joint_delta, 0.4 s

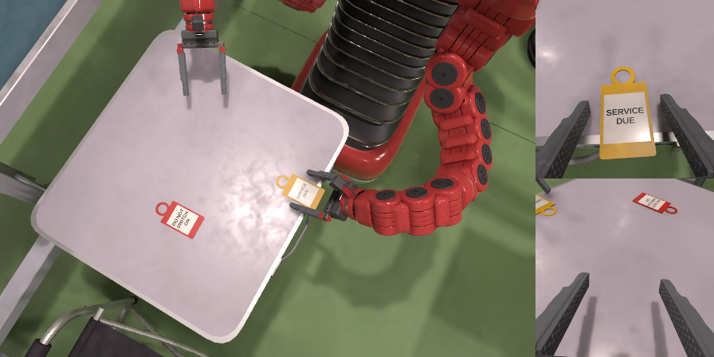R joints 77 5 20 35 113 -33 145, 412 -321 672, 72 41 -56, 50 -87 0, 80. L joints -8 8 28 26 -73 33 -53, 511 3 622, 0 -74 -67, -100 0 0, 80. Torso joints 371. Camera 746 31 1612, -22 -11 -97, -47 88 0

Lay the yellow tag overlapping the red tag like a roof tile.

R499500500500499500499500 L492495500498489496483500
